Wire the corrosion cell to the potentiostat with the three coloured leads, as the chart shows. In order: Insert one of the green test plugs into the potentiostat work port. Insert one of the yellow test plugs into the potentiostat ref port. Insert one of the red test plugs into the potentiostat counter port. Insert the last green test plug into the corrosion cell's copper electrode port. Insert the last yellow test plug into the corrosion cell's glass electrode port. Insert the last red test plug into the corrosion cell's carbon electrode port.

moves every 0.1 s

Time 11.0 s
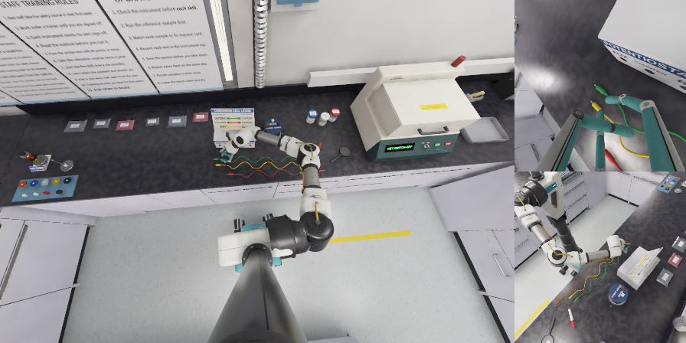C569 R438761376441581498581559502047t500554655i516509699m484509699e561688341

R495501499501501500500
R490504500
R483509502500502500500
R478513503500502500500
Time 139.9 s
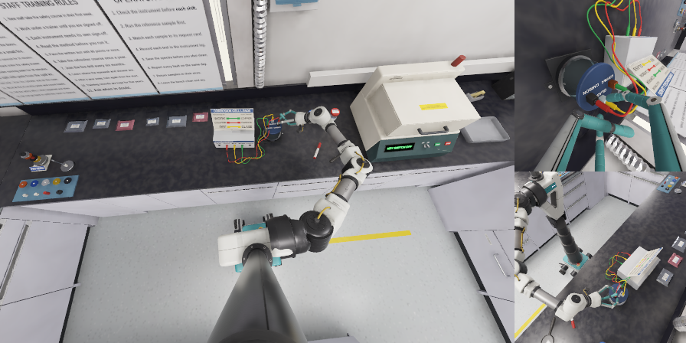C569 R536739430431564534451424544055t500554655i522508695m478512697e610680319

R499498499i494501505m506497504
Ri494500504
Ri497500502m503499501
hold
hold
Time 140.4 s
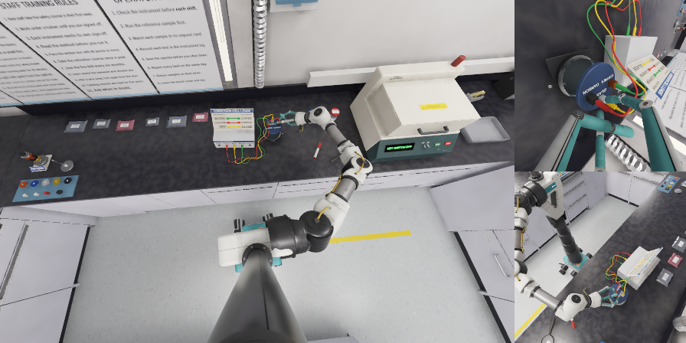C569 R536739430431564534451424544047t500554655i516508699m484509700e610680319

R499492498503497498500
R499487497507494496500
R500483497509491495500
R500485497509491495500
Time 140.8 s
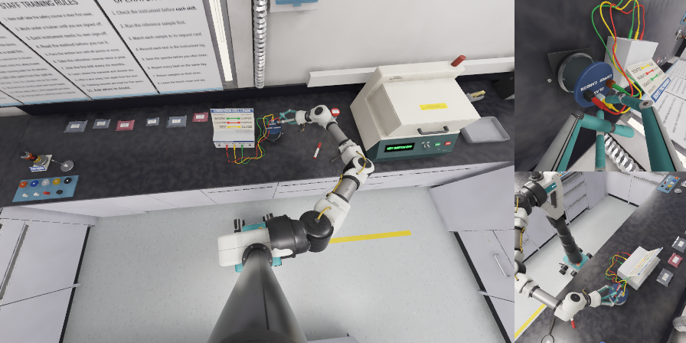C569 R536735429431564534445423534047t500554655i516508699m484509700e611678319

R499489498506494497500
hold
hold
hold
hold
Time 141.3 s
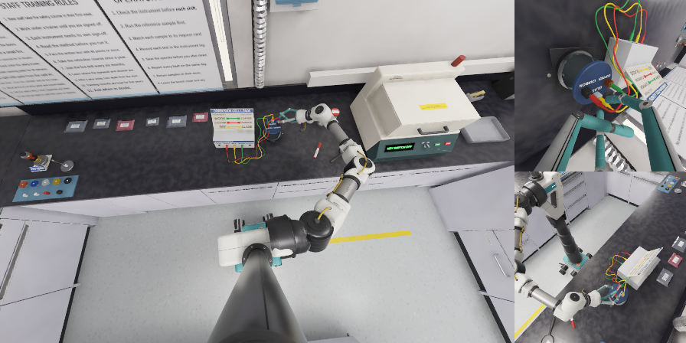C569 R536733429431564534443423529047t500554655i516508699m484509700e611677319

Ri480489492m520489492
hold
Ri482490492m518490492
Ri479492490m520490490
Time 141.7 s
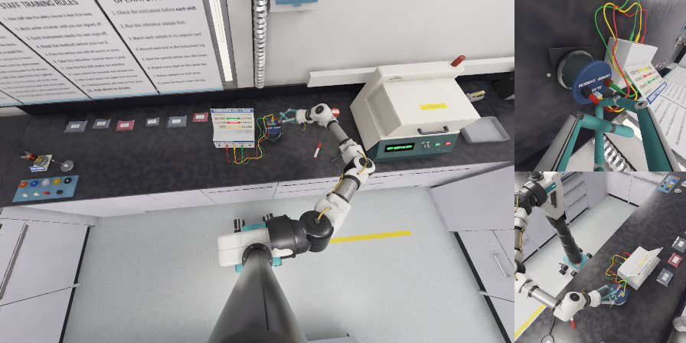C569 R536733429431564534443423529031t500554655i506500695m494501695e611677319

Ri480494491m518493492
Rm518495492
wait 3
R500503498
R501506498
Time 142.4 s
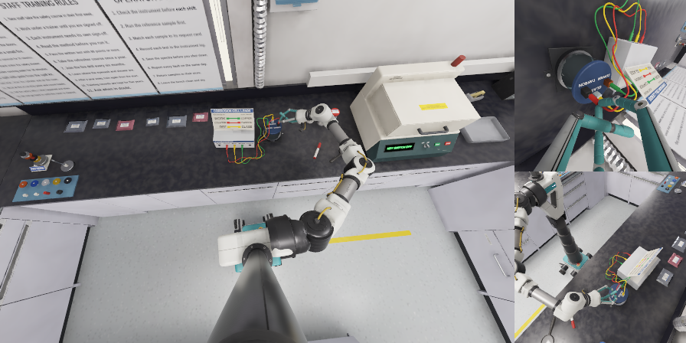C569 R536733430431564534443423529031t500554655i505499695m494500695e611677319

R502511498
R502515498500500499500
R502519498
R502521498i481491491m518491492
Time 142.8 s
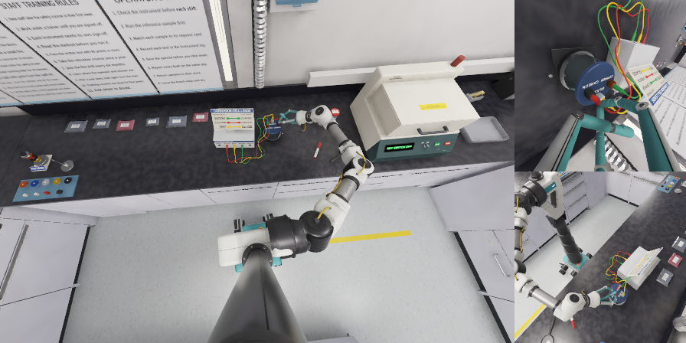C569 R537736430431563535443423528033t500554655i506504696m494504695e611679319

R503519497i481489490
R502519497i484492493m515491493
hold
hold
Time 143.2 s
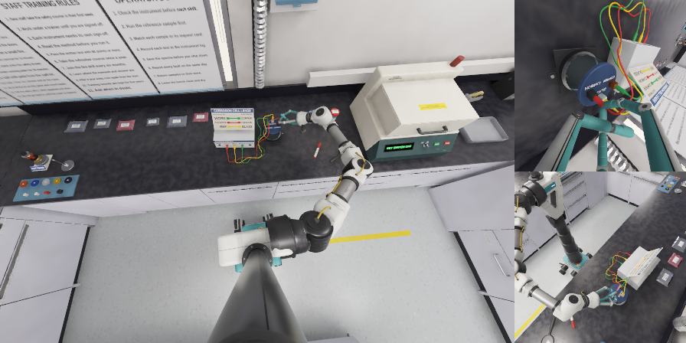C569 R538737431430563535444422528039t500554655i506510696m494510696e611680320

hold
hold
R498511499
R497506499
R495498500
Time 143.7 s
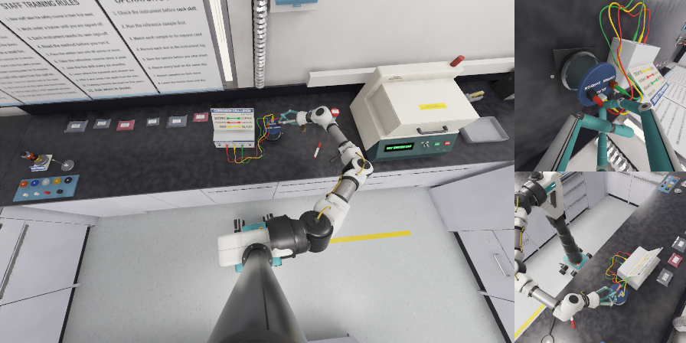C569 R538736431430563535444422528037t500554655i506508696m494508696e611680320

R495492500
R495489500
R496489499i485494494m515494494
R498490499m516497494
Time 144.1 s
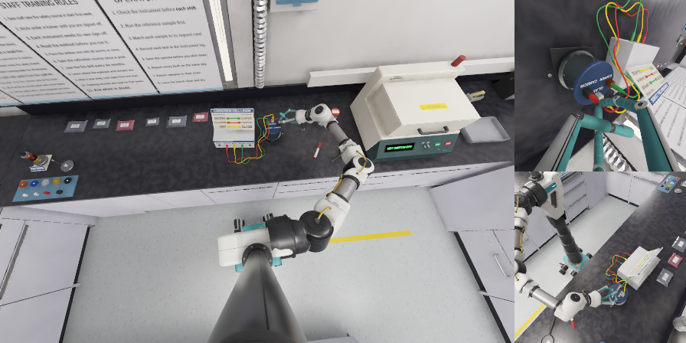C569 R536734430431564534442424529031t500554655i505499695m494499695e611678319

Ri486498495
Ri486498495
Ri486497495m514499495
Rm514498494
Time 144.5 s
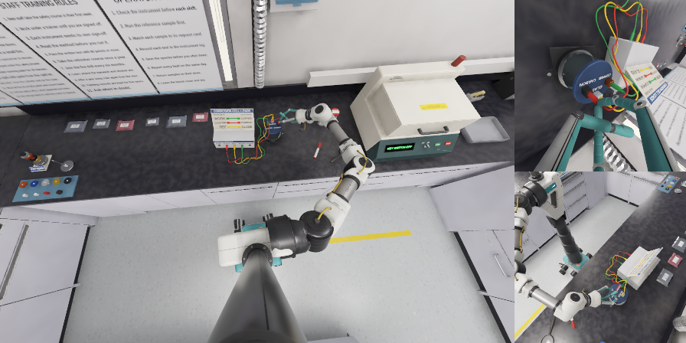C569 R536733430431564534442424529031t500554655i506498695m495498695e611677319

R499497498
hold
Ri502502501m498502501
Ri513508501m487507501
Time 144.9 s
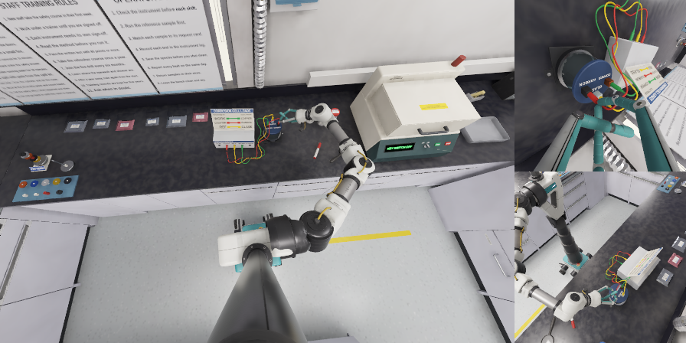C569 R536733430431564534443423529032t500554655i507498696m494499695e611677319

Ri512507501
Ri513508502m486509502
Ri503505502m497505503
Ri498503502m502502503
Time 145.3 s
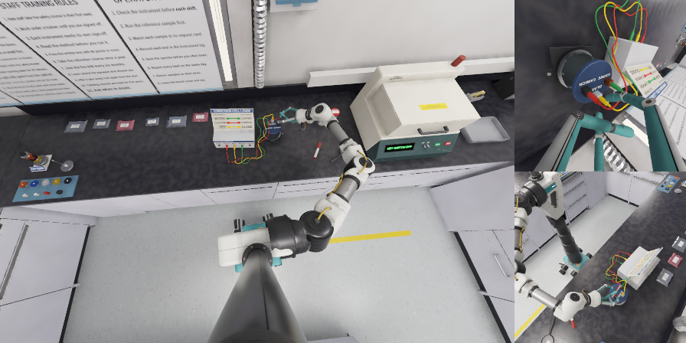C569 R536733430431564534442423529052t500554655i520508698m480509698e611677319

hold
Ri497500501m503500501
hold
Ri499501500
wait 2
R503496496
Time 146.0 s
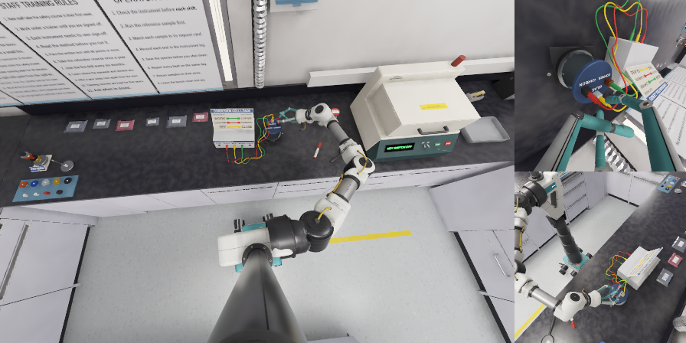C569 R536733430431564534442423529047t500554655i515509699m484509699e611677319

R508494494
R518489488
R526485482
R536479473
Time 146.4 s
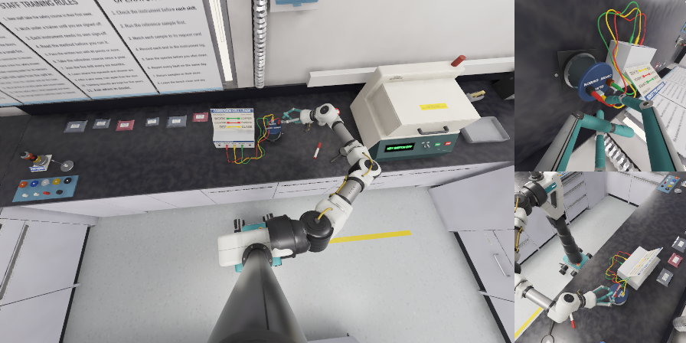C569 R543730426432564534442423529047t500554655i515509699m484509699e615675315

R540476466
R542474462
R541473460
R539474460
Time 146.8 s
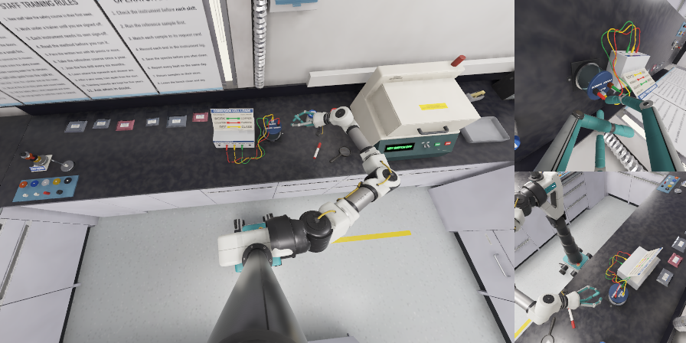C569 R558721413432564534442423529047t500554655i515509699m484509699e626669302

R536476461
R530478467
R524483473
R517487481
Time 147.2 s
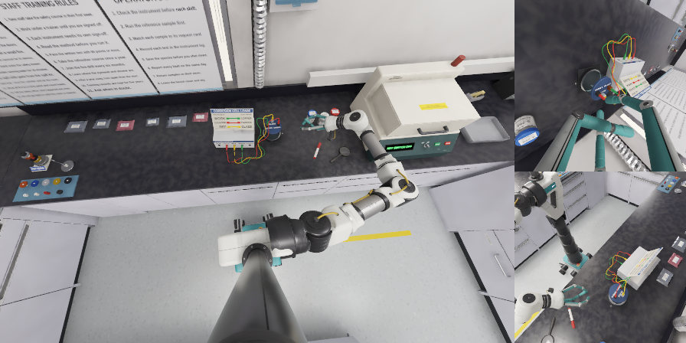C569 R569714402432564534442423529047t500554655i515509699m484509699e633662290

R511492488
R505495493
hold
hold
hold
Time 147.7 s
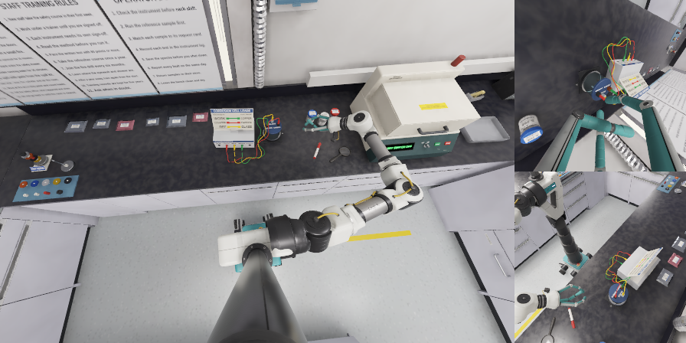C569 R571713400431564534442423529047t500554655i515509699m484509699e635661287

Rt500491511i513508500m487508500
Rt500484517i519511503m482511503
Rt500484517i520512503m480512503
Rt500482516i519511501m481511501
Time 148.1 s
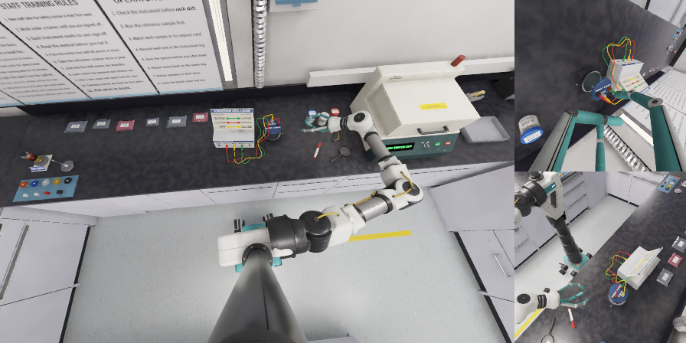C569 R571713400431564534442423529067t500536673i536521702m464521702e635661287

Rt500481515i516509499m485509499
Rt500480513i515508497m486508497
Rt500479512i510505498m490506498
Rt500478511i505503499
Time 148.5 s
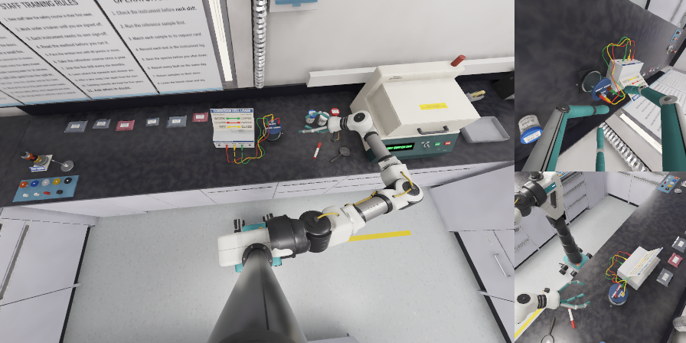C569 R571713400431564534442423529075t500509692i553530699m447531700e635661287

Rt500477510
Rt500477508
Rt500480505
Rt500482502
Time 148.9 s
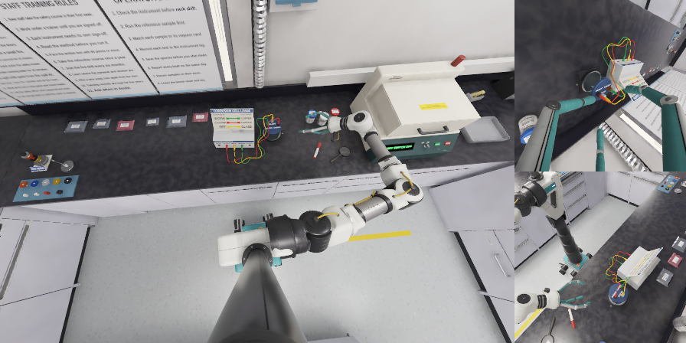C569 R571713400431564534442423529085t500479702i554531700m446531700e635661287

Rt500484501
Rt500484500
Rt500484500
Rt500485499
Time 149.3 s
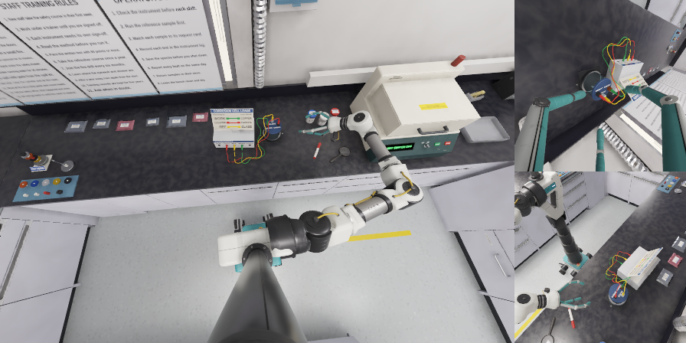C569 R571713400431564534442423529099t500457703i554531700m446531700e635661287

Rt500485498
Rt500485498
Rt500488498
hold
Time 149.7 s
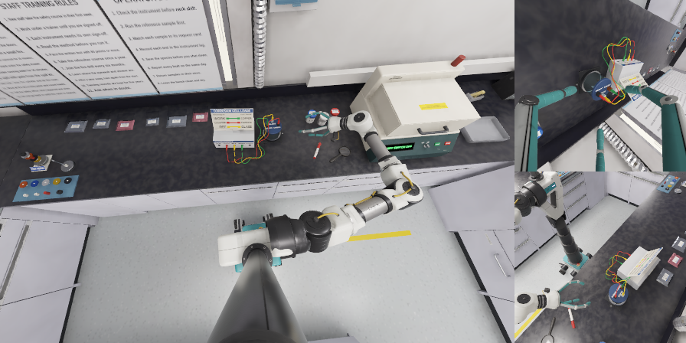C569 R571713400431564534442423529111t500439700i554531700m446531700e635661287

Rt500497499
hold
hold
hold
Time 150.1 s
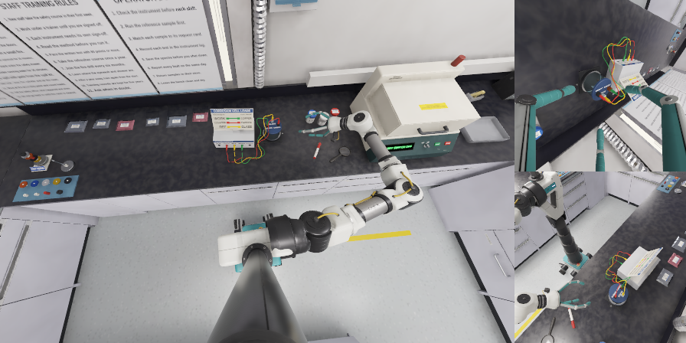C569 R571713400431564534442423529112t500437699i554531700m446531700e635661287

done
